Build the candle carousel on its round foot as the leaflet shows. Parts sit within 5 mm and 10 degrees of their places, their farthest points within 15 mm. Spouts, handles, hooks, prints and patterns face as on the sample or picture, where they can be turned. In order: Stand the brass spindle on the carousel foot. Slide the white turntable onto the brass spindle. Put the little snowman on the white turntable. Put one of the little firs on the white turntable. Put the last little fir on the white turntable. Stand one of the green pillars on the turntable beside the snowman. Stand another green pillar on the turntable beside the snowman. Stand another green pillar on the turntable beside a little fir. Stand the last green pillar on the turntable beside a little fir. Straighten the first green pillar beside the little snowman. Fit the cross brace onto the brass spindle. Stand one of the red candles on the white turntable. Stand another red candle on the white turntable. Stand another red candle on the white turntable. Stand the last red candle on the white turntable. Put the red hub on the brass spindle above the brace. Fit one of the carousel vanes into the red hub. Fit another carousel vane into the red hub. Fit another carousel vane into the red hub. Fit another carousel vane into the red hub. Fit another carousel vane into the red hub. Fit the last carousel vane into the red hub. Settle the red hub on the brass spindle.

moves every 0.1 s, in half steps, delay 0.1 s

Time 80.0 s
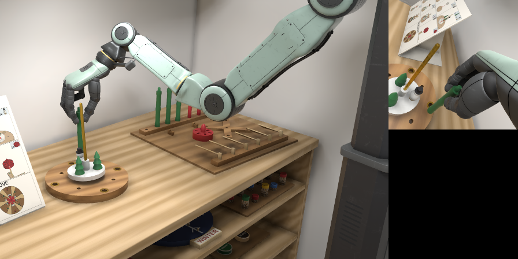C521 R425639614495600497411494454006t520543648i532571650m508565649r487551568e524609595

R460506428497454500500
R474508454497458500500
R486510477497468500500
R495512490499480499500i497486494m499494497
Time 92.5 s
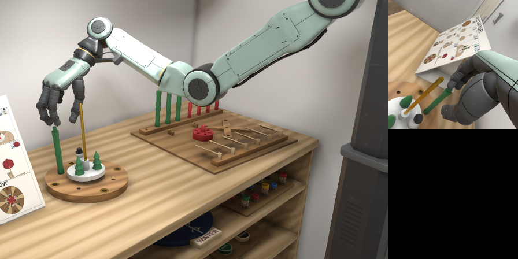C521 R421633606496600491424491436039t519528649i530582649m509590651r487549580e518604597

R552492585500546500500
R563494600501542499500
R567496607501536499500i500501500
R566498609501532499500
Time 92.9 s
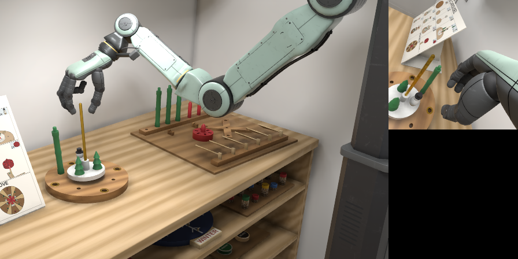C521 R433631625493599493407491465037t519528649i530584650m508585650r487549580e530611601

R564500607501530499500
R566498606503528497500
R567498607503528497500
R566498609504528498500
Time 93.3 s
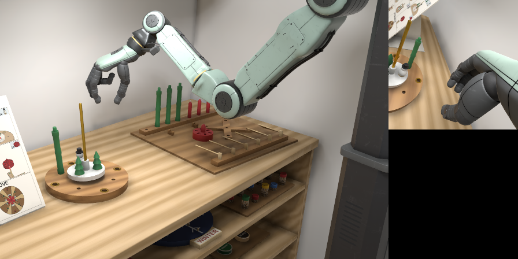C521 R448631650492600495401492487038t519528649i530585650m508585650r487549580e538613608

R566500606504528498500
R566500606503530497500
R566500606503532497500
R563498606501532499500
